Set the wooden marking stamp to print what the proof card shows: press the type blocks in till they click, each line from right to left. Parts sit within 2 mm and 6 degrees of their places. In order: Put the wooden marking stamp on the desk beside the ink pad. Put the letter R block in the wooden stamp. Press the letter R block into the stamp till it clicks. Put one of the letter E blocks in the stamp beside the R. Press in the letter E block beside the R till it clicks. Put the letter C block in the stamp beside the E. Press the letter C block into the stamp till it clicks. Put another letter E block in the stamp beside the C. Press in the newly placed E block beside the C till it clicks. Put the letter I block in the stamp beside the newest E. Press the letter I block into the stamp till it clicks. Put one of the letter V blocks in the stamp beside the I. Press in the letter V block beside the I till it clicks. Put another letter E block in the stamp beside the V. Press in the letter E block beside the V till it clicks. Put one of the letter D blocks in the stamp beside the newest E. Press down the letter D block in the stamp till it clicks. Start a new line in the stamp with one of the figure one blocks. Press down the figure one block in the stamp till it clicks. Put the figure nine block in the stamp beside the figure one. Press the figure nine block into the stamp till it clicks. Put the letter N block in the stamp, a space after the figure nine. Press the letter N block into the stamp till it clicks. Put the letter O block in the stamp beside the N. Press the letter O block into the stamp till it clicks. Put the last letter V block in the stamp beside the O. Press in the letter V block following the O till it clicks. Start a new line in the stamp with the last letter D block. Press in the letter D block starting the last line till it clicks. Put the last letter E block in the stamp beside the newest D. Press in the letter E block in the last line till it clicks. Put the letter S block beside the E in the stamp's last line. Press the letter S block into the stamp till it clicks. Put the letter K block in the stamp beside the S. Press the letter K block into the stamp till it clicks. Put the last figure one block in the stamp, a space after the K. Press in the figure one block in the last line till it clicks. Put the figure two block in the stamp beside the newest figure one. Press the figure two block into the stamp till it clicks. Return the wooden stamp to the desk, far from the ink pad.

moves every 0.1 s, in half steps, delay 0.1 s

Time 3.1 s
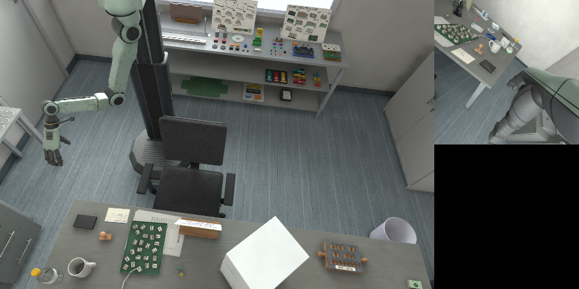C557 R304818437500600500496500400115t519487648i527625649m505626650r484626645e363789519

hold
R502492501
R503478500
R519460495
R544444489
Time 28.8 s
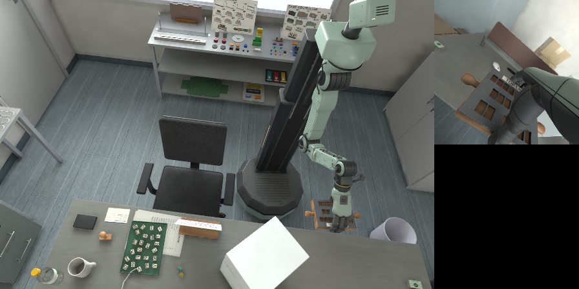C557 R653799354500600499498499400115t519481644i528633644m506632647r484633643e641796451

R477460522
R485464516502498501500
R490472510
R495480503
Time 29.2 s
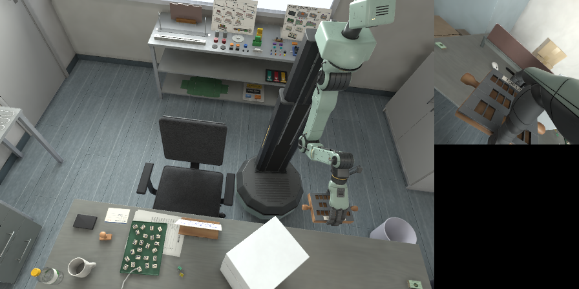C557 R649792358500600500500500400115t519481644i528633644m506632647r484633643e640796449

R499488502t497524504
hold
hold
hold
B499500498
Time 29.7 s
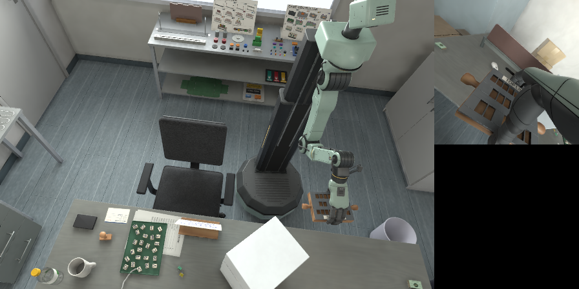C557 R649791358500600500500500400115t519481644i528633644m506632647r484632643e640796448

B497500494
B494500489
B491500485
B489500480
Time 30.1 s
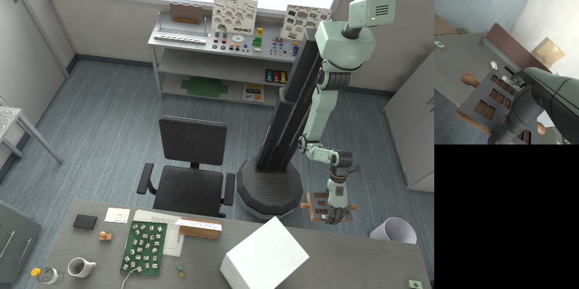C557 R646791360500600500497500400115t519481644i528633644m506632647r484632643e639796450

B487500476
R499492502 B485500472
B483501468
R499494502 B481501464
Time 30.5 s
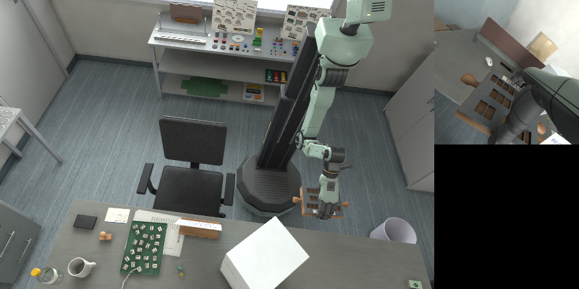C557 R636791366500600500490500401115t519481644i528633644m506632647r484632643e636796457

B478501462
B476501459
Rt497523504i499482506m500483503r500492502 B474501454
R500492503 B473501451
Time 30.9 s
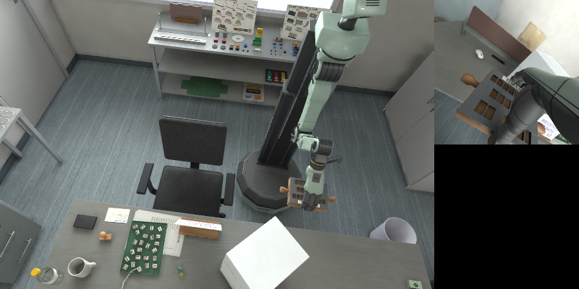C557 R623791375500600500479500402115t519481644i528633644m506632647r484632643e633796465

B471501448
B469502445
R500494503 B468502441
B467502440
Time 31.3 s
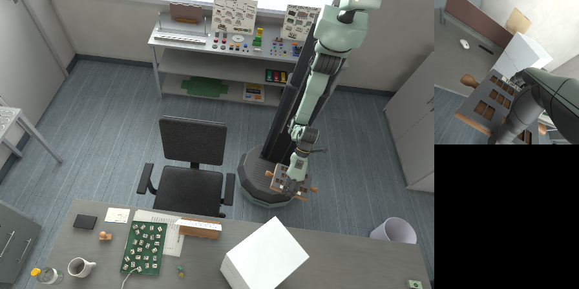C557 R603791394500600500462500408115t519480644i527633645m505631648r484632643e629796483

B466502439
B464502437
B463502435
B462503432
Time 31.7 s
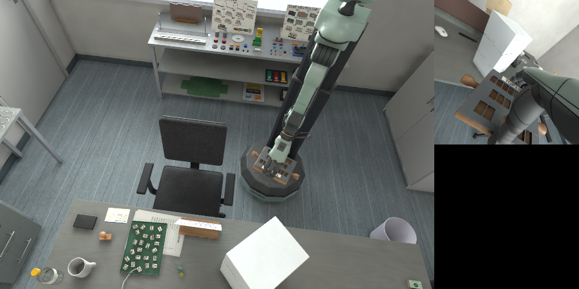C557 R586791418500600500445500417115t519480644i527633645m505631648r484632643e628796501

B462503431
B462503432
B461503432
B461503430
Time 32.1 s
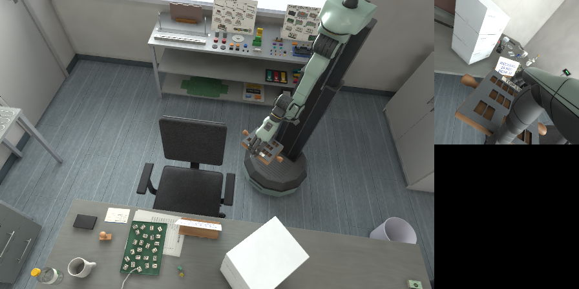C557 R573791449500600500428500430115t519480644i527633645m505631648r484632643e632796520

B461503430
B460503430
B460503431
B461503431
